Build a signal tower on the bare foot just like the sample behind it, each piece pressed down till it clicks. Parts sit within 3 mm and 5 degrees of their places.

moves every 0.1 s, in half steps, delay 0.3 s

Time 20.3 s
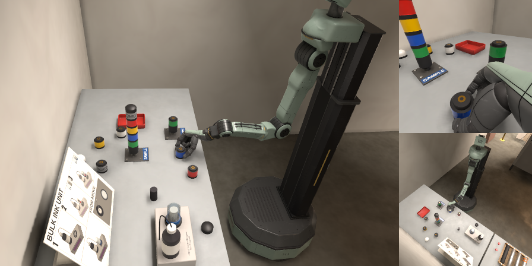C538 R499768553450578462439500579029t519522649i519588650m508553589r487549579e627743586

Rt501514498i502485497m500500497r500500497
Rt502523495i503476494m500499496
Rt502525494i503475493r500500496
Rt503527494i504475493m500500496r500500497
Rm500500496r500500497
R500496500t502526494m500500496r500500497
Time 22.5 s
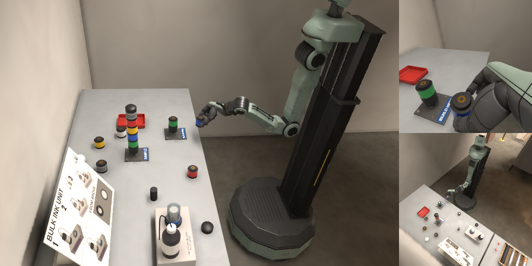C538 R526744597438578490486501599027t519524648i520585650m508554576r487551567e641744592

R551482587500532500500
R551482587503532499500
R551482587503534499500
R549482586501534498500
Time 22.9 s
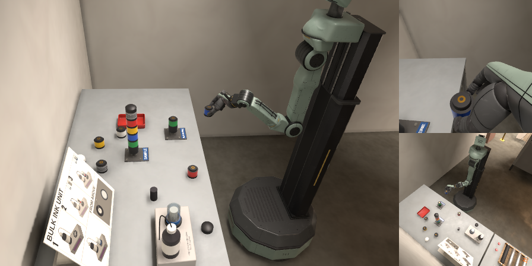C538 R537740617437578505509501600027t519524648i520585650m508554576r487551567e646744592

R549482586501532498500
R549480586503532499500
R544482579503530499500
R539486569503526499500
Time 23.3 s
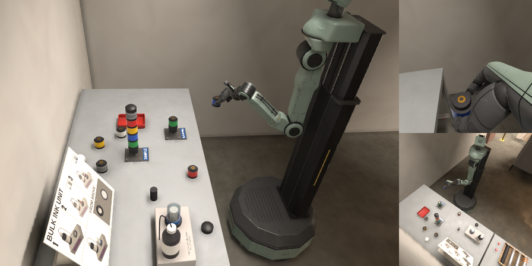C538 R548736636441578519532501595027t519524648i520585650m508554576r487551567e645744592

R530490552501520498500
R521492535501514498500
R510494519502508501500
hold
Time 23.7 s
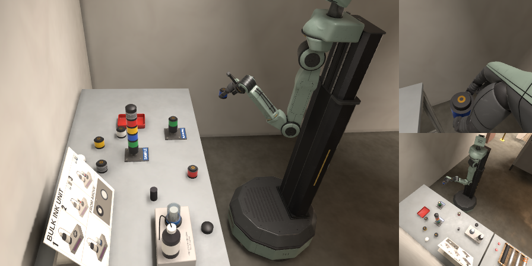C538 R557733651445578529548501587027t519524648i520585650m508554576r487551567e642744591

hold
hold
B502500503
B509500512
